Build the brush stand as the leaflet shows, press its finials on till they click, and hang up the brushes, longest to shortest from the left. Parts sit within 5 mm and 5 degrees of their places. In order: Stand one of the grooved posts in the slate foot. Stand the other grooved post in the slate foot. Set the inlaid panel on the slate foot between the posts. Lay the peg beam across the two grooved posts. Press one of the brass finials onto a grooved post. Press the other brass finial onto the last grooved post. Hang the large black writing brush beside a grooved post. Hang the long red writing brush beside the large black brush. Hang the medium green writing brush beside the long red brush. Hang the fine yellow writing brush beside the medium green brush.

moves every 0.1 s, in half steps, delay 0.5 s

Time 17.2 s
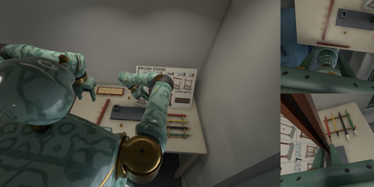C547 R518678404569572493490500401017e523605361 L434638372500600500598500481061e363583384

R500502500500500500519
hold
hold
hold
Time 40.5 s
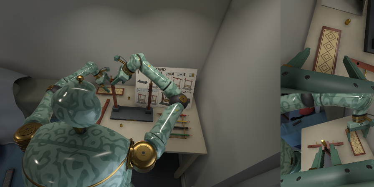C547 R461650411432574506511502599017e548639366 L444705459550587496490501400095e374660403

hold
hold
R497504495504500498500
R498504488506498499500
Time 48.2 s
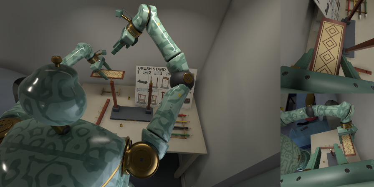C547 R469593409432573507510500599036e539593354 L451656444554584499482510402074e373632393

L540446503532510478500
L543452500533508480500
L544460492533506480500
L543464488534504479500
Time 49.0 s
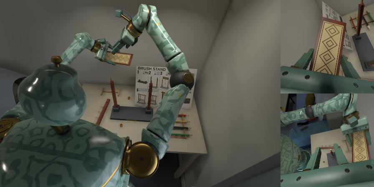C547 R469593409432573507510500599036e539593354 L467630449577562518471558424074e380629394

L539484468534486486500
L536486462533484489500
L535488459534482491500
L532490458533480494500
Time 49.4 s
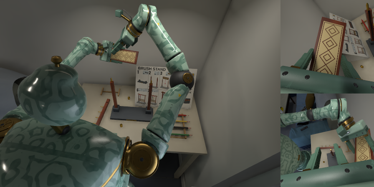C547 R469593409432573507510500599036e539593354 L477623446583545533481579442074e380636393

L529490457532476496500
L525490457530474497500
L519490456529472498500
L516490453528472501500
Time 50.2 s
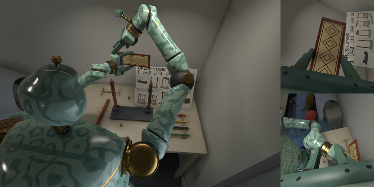C547 R469593409432573507510500599036e539593354 L491619429573511568500599484074e391653387

L480528459
L489536483
L496526497
hold
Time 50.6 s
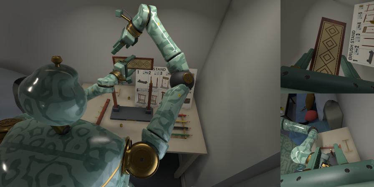C547 R469593409432573507510500599036e539593354 L493617417559499581500600500074e402659381

hold
hold
E500509
E500533
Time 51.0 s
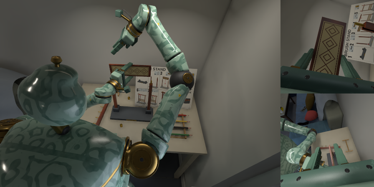C547 R469593409432573507510500599036e539593354 L489623409558499582500600501074e402667376

E500564
E500588
E500594
E500578
hold
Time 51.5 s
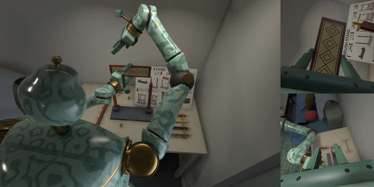C547 R469593409432573507510500599036e539593354 L489623409558499582500600501074e401667376

hold
hold
hold
hold
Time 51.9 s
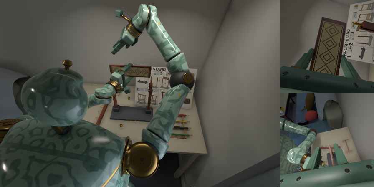C547 R469593409432573507510500599036e539593354 L489623409558499582500600501074e401667376

hold
hold
L503510496
L506518494501498502500
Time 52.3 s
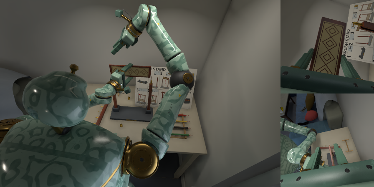C547 R469593409432573507510500599036e539593354 L489623409558499582500600501074e401667376

L504520495
L503518496e494502501
L499522498
L497526499
L500526500
L500520500
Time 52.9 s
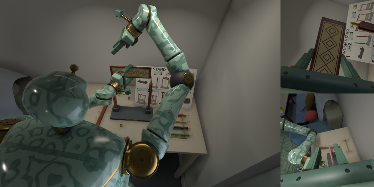C547 R469593409432573507510500599036e539593354 L490625409557499582499600502074e401668375

L499514498
L499508498
L499504498
hold
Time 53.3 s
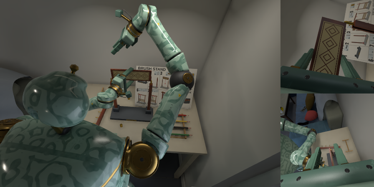C547 R469593409432573507510500599036e539593354 L490630409557499582499600502074e399670375

hold
hold
L499498498500502500500
hold
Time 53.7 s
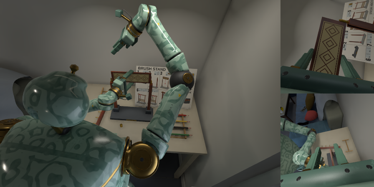C547 R469593409432573507510500599036e539593354 L490634409557499582499600502074e398671374

L499500498500502500500
L499504498
L499506498
L500508500
L500510500
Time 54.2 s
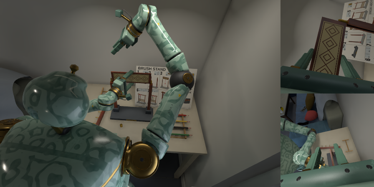C547 R469593409432573507510500599036e539593354 L490634409558499582499600502074e397671374

L499510498
hold
hold
hold
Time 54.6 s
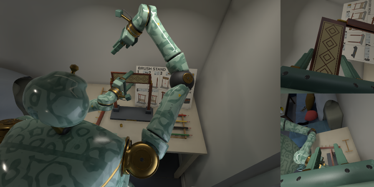C547 R469593409432573507510500599036e539593354 L490635409558499581499600501074e396671374

L501512497
L501526497
L499544498
L499558498
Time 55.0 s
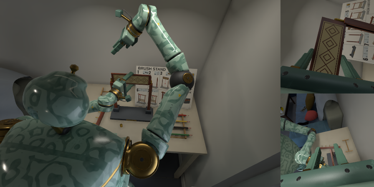C547 R469593409432573507510500599036e539593354 L490637409558499581499600501074e395672374

L500570500e476518490
L500576500e476516490
L498580501
L499578498
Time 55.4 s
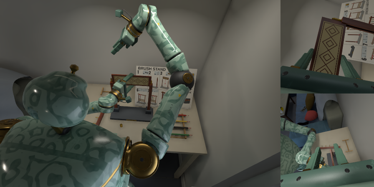C547 R469593409432573507510500599036e539593354 L490640408558499581499600502074e395673373

L499578498
L499580498
L499578498e490512485
L499574498e494510489
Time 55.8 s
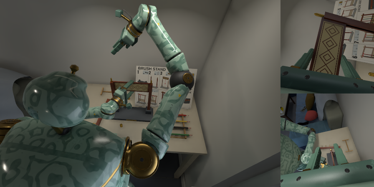C547 R469593409432573507510500599036e539593354 L490655409558499581499600502074e390677371

L499566498
L499558498
L500542500
L500532500
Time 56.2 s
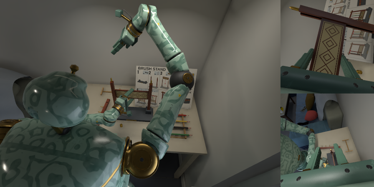C547 R469593409432573507510500599036e539593354 L490672409558499581499600502074e387682366

L499520498
L499512498
hold
L500500500
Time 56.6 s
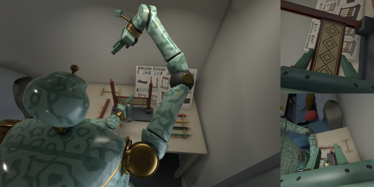C547 R469593409432573507510500599036e539593354 L490687409558499581499600502074e386684363

hold
hold
R515480494 L499498498500500500514
R531458490 L497498495
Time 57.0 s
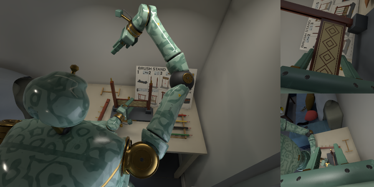C547 R469593409432573507510500599036e539593354 L490692409558500581499600501074e386685362

R549438485502500499500 L487498480
R562426485 L471498463
R568420484 L453490450e452510483
R564424484500500500500 L440480448498500501462e441506487
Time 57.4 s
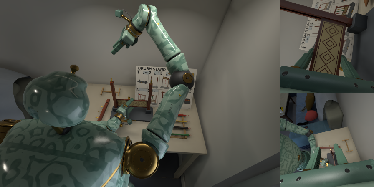C547 R470593409432573507510500599036e539593354 L490692409558500581499600501074e386685362

R550438487 L445474466494504510500
R532460492 L459474490487508518500
R517480498 L469476501484512525500
L473480501481514528500
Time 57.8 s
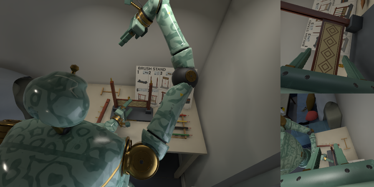C547 R481579406432573508510499599036e539585350 L486692404559500581499600501088e383687360

L473484496481514528500
R499500498 L470486496481516528500
L470488496484516529500
L470488496484516529500
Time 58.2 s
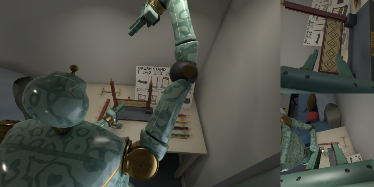C547 R491568404432573508511499599036e535576346 L475687398561511578489599494050e371686360

L470492496483518527500
L469492494483518527500
L468494495484518529500
L466496496484518529500
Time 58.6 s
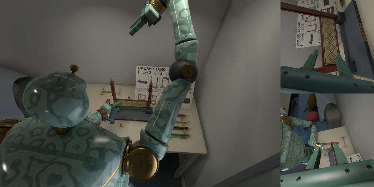C547 R491567404432573508510499599036e534575346 L469684397564535568467593484050e364678367

L468498495484520529500
L467500493484520529500
L466502496485520526500
L466504496485520526500
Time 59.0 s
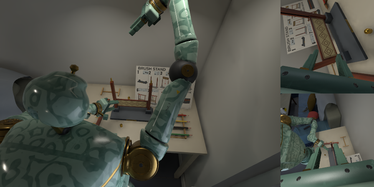C547 R491568404432573508510499599036e534575346 L462682396563556555446582479050e358668375

L466506496483520527500
L467508497483520527500
L465512498485522526500
L466514500485522526500
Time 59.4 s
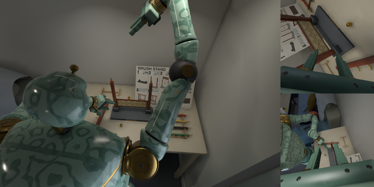C547 R491568404432573508510499599036e534575346 L455682395556574538427565480050e354656381

L469516501484522525500
L469518501482522526500
L470522503482522526500
L472524508484522525500
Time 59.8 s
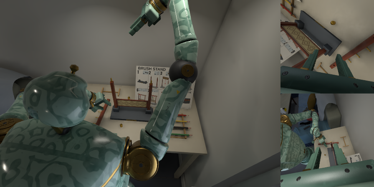C547 R491568404432573508510499599036e534575346 L447684394544587521413548485050e352646384

L475530509481522524500
L477532512481522524500
L481538515480520522500
L484540517479520520500
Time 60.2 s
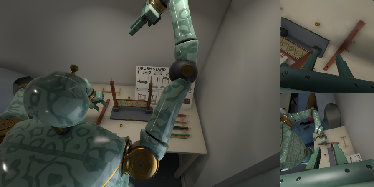C547 R491568404432573508510499599036e534575346 L440688395529596504404529496050e352641386

L489542517479518520500
L495540516480514518500
L499530510486510512500
L497520504490508507500
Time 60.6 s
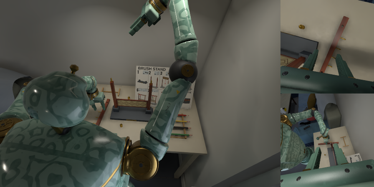C547 R491568404432573508510499599036e534575346 L435694397511598487401512509050e358640389

L498510501495504503500
hold
hold
hold
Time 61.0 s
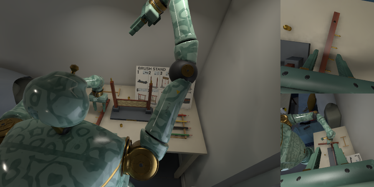C547 R491568404432573508510499599036e534575346 L433703401495595470402501520050e368642391

L501516497
L500536496
L500548496
L501548497
L503538496
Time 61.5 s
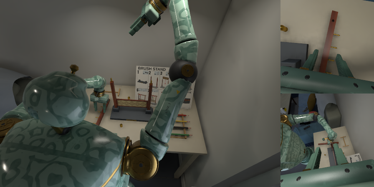C547 R491568404432573508510499599036e534575346 L433705401492594467403500523050e372643391

L501524497
L499510498
hold
hold
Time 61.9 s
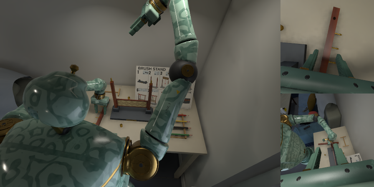C547 R491568404432573508510499599036e534575346 L433712401492594467403500523050e373647390

L500498500500500500460
L500500500500500500460
L500500500500500500467
hold
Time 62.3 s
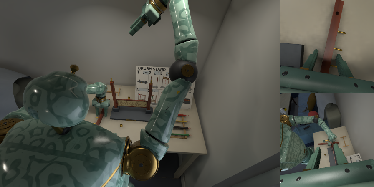C547 R491568404432573508510499599036e534575346 L433718400492594467403500523050e374651388

hold
hold
L499480498
L500460500500498500500
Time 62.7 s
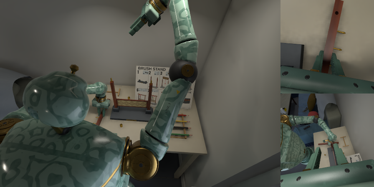C547 R491568404432573508510499599036e534575346 L433718401492594467403500523022e374651388

L500444500498492496500
L502438499494482494500
L504438495491474491500
L507444492488468491500
L508444489486466491500
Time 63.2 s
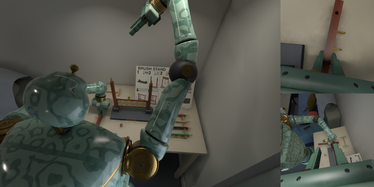C547 R491568404432573508510499599036e534575346 L433715401492594467403500522021e374650389

L507442487487466493500
L506438486487466493500
L505436484488466495500
L507434483486466496500e467466497
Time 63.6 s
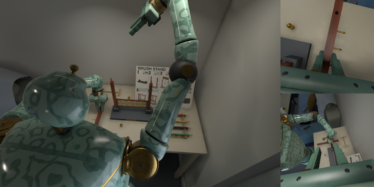C547 R491568404432573508510499599036e534575346 L434703400503593463400506507021e369644390

L507432480486464496500
L507428480487466498500
L507426480487466500500
L508424482488466502500
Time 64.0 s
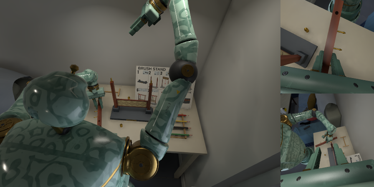C547 R491568404432573508510499599036e534575346 L436690397518589458403511480021e361639390

L511424483488466504500
L516422483489466506500
L519420485489464506500
L524420489490464507500
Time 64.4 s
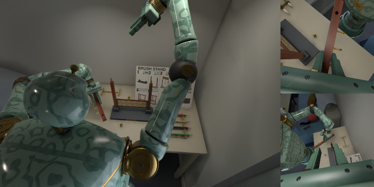C547 R491568404432573508510499599036e534575346 L437675393532584457412510454021e354632389

L530422493493466508500
L538424498495466512500e527434504
L548424504498466513500e538426502
L559430512500466513500e554428503
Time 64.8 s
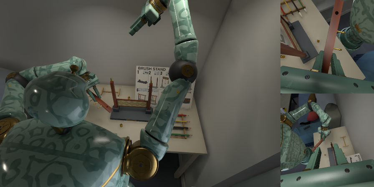C547 R491568404432573508510499599036e534575346 L440659390541582459427502432021e350623388

L569436519503466514500e572430502
L579448528505468513500e585432497
L588456537508470514500e601438493
L593472541512474514500
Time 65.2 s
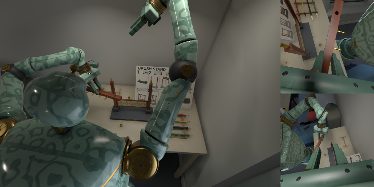C547 R491568404432573508510499599036e534575346 L447642389544583467448494415021e353611389

L593484546515476515500
L588496546516480512500e611492486
L576510541514484509500e601510489
L556520531509490504500e570516492
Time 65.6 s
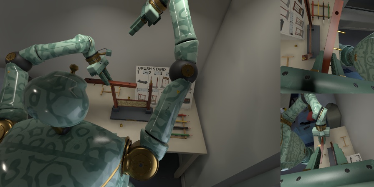C547 R491568404432573508510499599036e534575346 L463629394542588479471491405021e368595389

L534524520e539518497
L514516509e520514503
L504508503
hold
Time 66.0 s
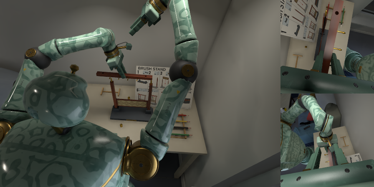C547 R491567404432573508510499599036e534575346 L482626403534594494488498401021e393588386

hold
hold
hold
hold
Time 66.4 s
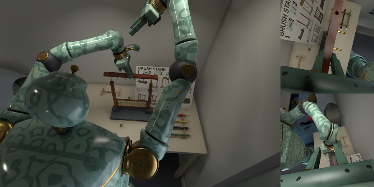C547 R491568404432573508510499599036e534575346 L489630407533594497491500400021e403591385

L497500499
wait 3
L501508497502500499500
L502518499
L500516500502500499500
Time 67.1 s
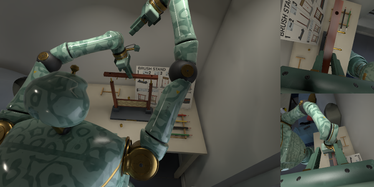C547 R491568404432573508510499599036e534575346 L489631407534594497491501400021e403592385

L498510501
L499510498
L499510498
L499512498
L500514500
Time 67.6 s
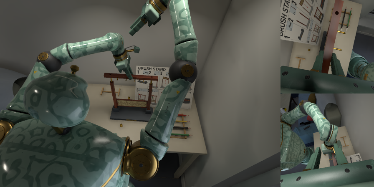C547 R491568404432573508510499599036e534575346 L489633407534594498491501400021e403593386

L499516498
L499518498
L499518498
L499516498
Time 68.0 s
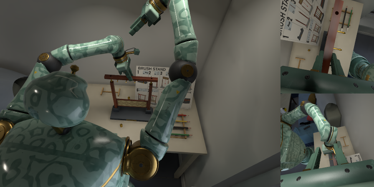C547 R491568404432573508510499599036e534575346 L489636407534594498491502400021e402594386

L499512498
L500508500
L500504500
hold
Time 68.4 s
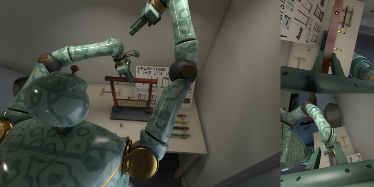C547 R491568404432573508510499599036e534575346 L489639408534594498491502400021e402596387

hold
R503518489504502498509 L499502498500500500519
R509540479507502496500 L497498499
R510566467511504492500 L493480499
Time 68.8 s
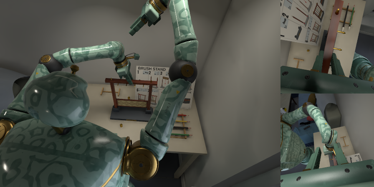C547 R491568404432573508510499599036e534575346 L489642408534594498490502400021e401598388

R503586460514506488500 L484456500
R491592453515506485500 L459440504
R482590453516506483500 L436438507e448460496
R471588454515506478500 L414456512e426472501
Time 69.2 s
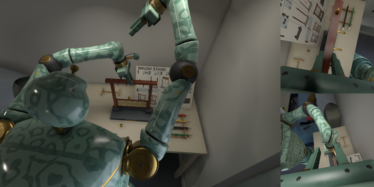C547 R491569404433574509511498599045e537576345 L489643408535594498490502400023e401598388

R464588454512504475500 L406478514
R459588458509500475500 L422490515
R458590464508498473500 L445494511
R461590469505496472500 L474498503
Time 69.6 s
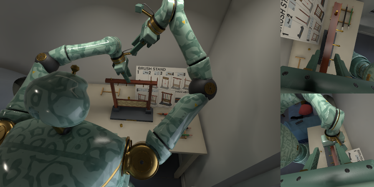C547 R492586396440578519514487598045e554590339 L484635408535594499491502400040e397594388

R465594473501492472500 L493500499
R469600480496488472500
R474600485494486476500
R477604487492486477500
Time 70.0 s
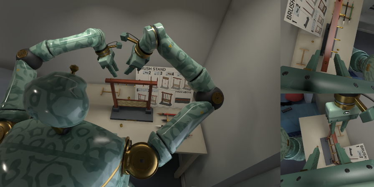C547 R484606387455585529514475596045e560596335 L466629411535594499491502400040e381591388

R482604492490484478500
R486602496490482481500
R489604497491482482500
R492606498490482485500
